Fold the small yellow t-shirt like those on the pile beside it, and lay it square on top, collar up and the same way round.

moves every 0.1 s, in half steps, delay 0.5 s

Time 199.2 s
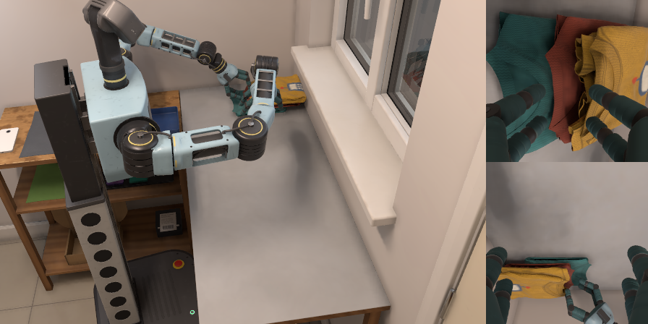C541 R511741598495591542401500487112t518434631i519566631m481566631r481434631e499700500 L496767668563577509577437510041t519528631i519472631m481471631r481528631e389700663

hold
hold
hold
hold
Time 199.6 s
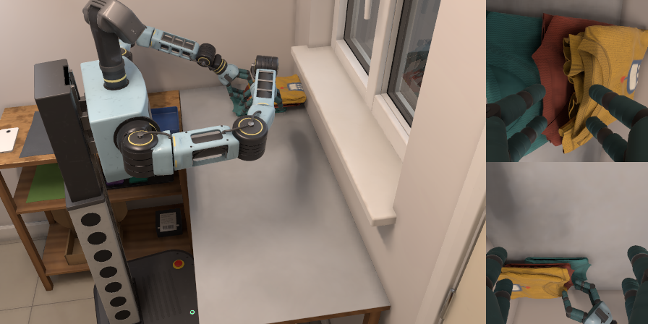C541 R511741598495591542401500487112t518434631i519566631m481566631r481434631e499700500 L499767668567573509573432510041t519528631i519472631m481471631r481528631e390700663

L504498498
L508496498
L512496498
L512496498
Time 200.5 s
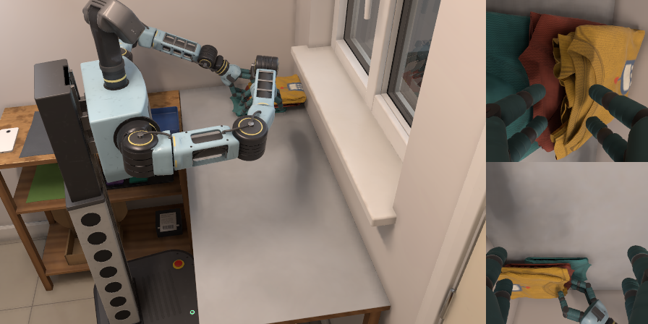C541 R511741598495591542401500487112t518434631i519566631m481566631r481434631e499700500 L502767669569572510571430509041t519528631i519472631m481472631r481528631e392700663

L512498498
L512498498
L514498500
L514496500
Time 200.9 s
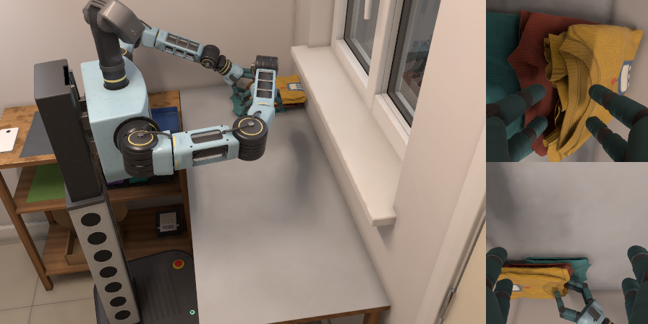C541 R511741598495591542401500487112t518434631i519566631m481566631r481434631e499700500 L504767669570571509570430509041t519528631i519472631m481472631r481528631e394701663

L514496500
L514496498
L512498500500500498500
L512498500
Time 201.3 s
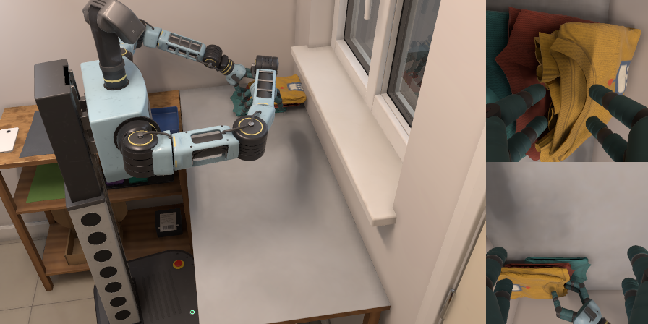C541 R511741598495591542401500487112t518434631i519566631m481566631r481434631e499700500 L507767669570571509570430509041t519528631i519472631m481472631r481528631e397701663

L512498498
L510498498
L506498498
hold
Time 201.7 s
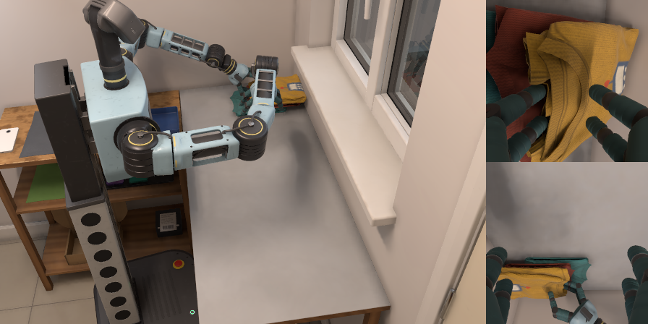C541 R511741598495591542401500487112t518434631i519566631m481566631r481434631e499700500 L509767670570571509570430509041t519528631i519472631m481472631r481528631e399701663

hold
hold
Lt500495500i500505500m500505500r500496500
hold
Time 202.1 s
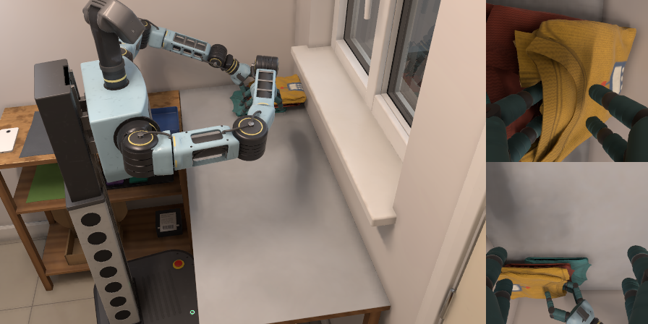C541 R511741598495591542401500487112t518434631i519566631m481566631r481434631e499700500 L512767670570571509570429509041t519528631i519472631m481472631r481528631e401701663

Li500505500m500505500r500496500
Lt500496500i500505500m500505500r500496500
Lt500496500i500505500m500505500r500496500
Lt500496500i500505500m500505500r500496500
Lt500496500i500505500m500505500r500496500
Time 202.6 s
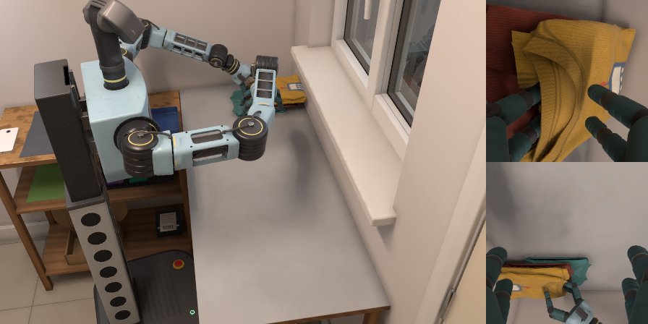C541 R511741598495591542401500487112t518434631i519566631m481566631r481434631e499700500 L512767670570570509570429509034t519525631i519475631m481475631r481525631e401701663

Lt500496500i500505500m500505500r500496500
Lt500496500i500505500m500505500r500496500
Lt500496500i500505500m500505500r500496500
Lt500496500i500505500m500505500r500496500
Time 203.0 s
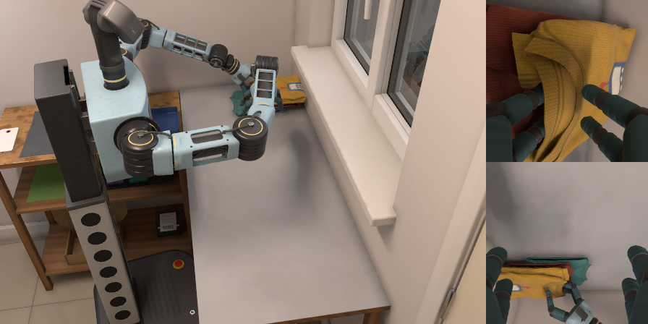C541 R511741598495591542401500487112t518434631i519566631m481566631r481434631e499700500 L512767670570570509570429509024t519520631i519480631m481480631r481521631e401701663

Lt500496500i500505500m500505500r500496500
Lt500496500i500505500m500505500r500496500
Lt500496500i500505500m500505500r500496500
Lt500496500i500505500m500505500r500496500
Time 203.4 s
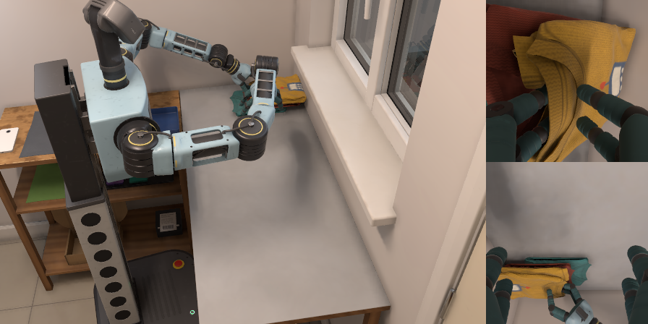C541 R511741598495591542401500487112t518434631i519566631m481566631r481434631e499700500 L512767670570570509570429509014t519516631i519485631m481485631r481517631e401701663

Lt500496500i500505500m500505500r500501500
Lt500495500i500506500m500505500
Lt500495500i500507499m500506500
Lt500494500i500508499
